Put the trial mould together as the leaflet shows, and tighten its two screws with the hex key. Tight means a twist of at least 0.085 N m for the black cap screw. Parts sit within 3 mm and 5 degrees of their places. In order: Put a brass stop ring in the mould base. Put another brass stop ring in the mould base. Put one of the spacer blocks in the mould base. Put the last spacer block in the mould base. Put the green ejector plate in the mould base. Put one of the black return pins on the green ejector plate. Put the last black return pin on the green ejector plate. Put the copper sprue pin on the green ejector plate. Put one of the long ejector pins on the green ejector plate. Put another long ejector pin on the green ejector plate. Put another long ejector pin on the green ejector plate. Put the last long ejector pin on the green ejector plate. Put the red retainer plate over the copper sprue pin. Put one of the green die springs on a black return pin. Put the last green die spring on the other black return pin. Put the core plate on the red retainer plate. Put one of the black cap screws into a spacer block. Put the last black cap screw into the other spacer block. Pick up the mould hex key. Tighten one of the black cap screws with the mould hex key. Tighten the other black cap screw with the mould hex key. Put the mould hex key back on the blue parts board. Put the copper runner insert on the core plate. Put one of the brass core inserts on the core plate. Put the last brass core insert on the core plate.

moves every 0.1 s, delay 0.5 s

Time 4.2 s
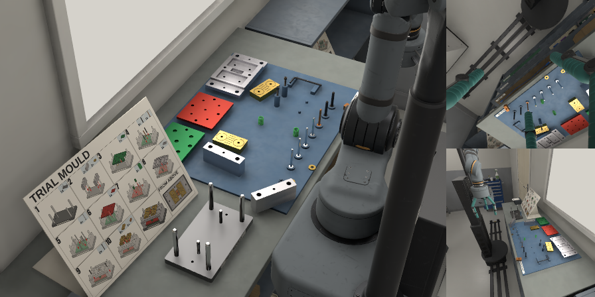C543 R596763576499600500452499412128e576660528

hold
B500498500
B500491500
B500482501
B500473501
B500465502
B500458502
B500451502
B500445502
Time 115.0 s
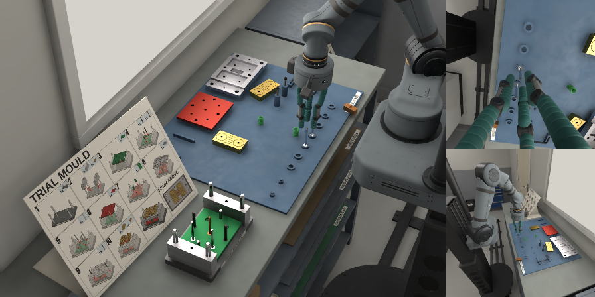C543 R554810615499600499410499457023e597694618

R500509500500499500500
R500514500
R500517500
R500515500
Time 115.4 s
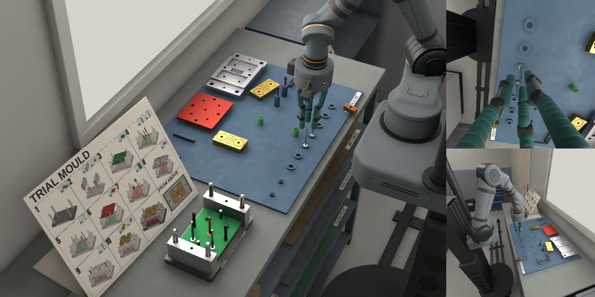C543 R555810615500600500410500457023e597694618

R500511500
R500506500
hold
hold
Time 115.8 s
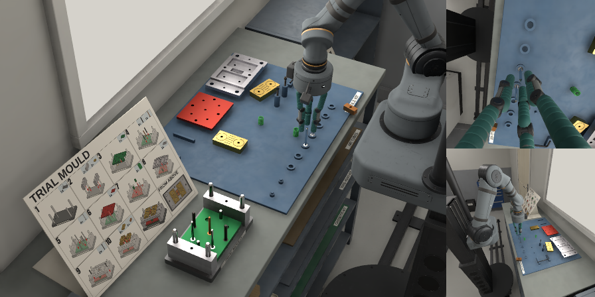C543 R555815615500600500410500456023e593697618

R500500500500500500477
hold
hold
hold
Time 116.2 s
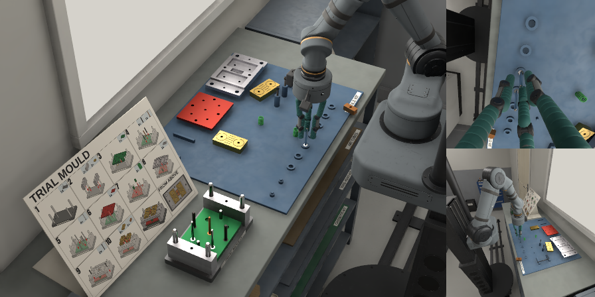C543 R555819615500600500410500456023e591698617

hold
hold
hold
hold
hold
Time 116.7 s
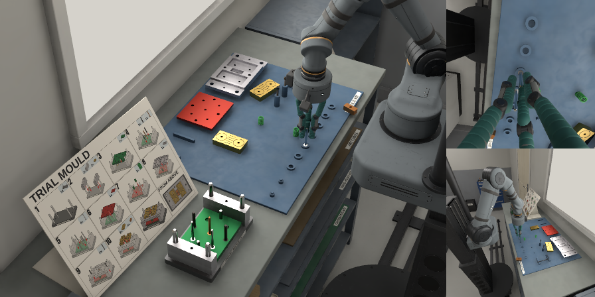C543 R555819615500600500410500456008e591698617

hold
R500491500
R498482497500499500500
R492475487500494500500
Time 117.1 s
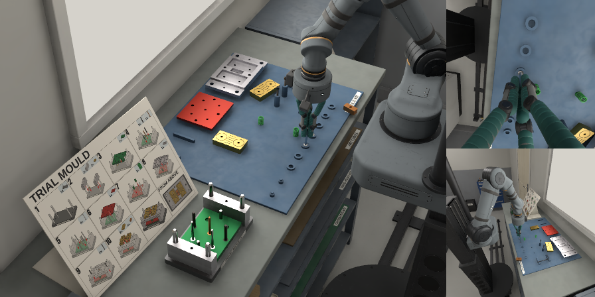C543 R555819615500600500410500456005e591698617

R484473476500489499500
R476478465500484499500
R471484458500480499500
R469488455500478500500
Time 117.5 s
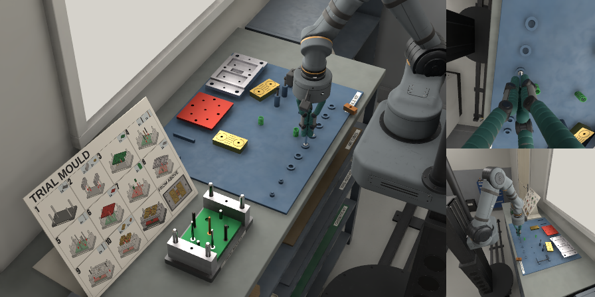C543 R554818615500600500410500456004e592697617

R469488455500478500500
R470488455500479500500
R469488455499479501500e474509480
R469488455499479501500e473511478
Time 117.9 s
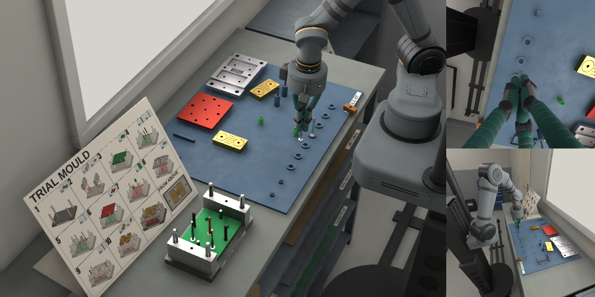C543 R548807606500600500418500443004e592694615

R470488456500479501500
R470488456500479501500
R469488456500479500500
R469488455499479500500
